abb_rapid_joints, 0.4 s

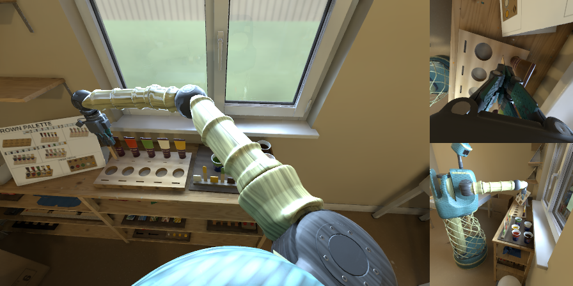R joints 94 12 78 58 99 83 -6, 950 12 182, 0 0 -100, 77 -64 0, 1. Torso joints 666. Base. Head -37 42. Camera 117 -50 741, 60 -44 -67, -60 -80 0
MoveAbsJ [94.2,12.3,78.5,57.9,99.0,83.3,-5.6], vmax, fine, tool0;
g_MoveTo 1.0;
Set_torso [665.8];
Set_base [0.0,0.0,0.0];
Set_head [-36.6,42.0];

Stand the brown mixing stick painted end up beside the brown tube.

MoveAbsJ [94.0,12.2,78.5,57.6,99.1,83.2,-6.1], vmax, fine, tool0;
g_MoveTo 0.0;
Set_base [-0.1,0.0,0.0];
